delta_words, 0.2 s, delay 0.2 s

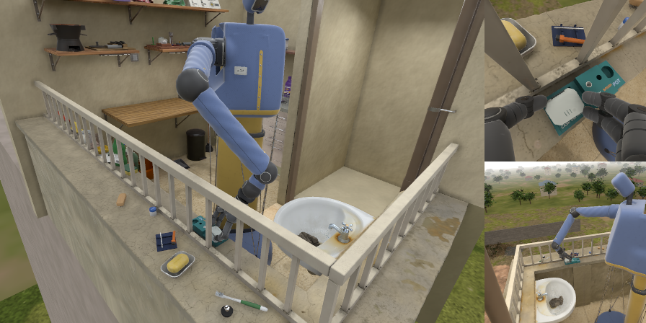R -74 822 999, -54 84 2, -14 -11 98, 58, tips 0 -42 168, 15 36 163, -15 41 169. Base. Camera 1693, 2 43 90, 100 -5 0

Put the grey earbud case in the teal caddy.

R left 3 down 8 away 1 close 2t500501500i500500500m500498500
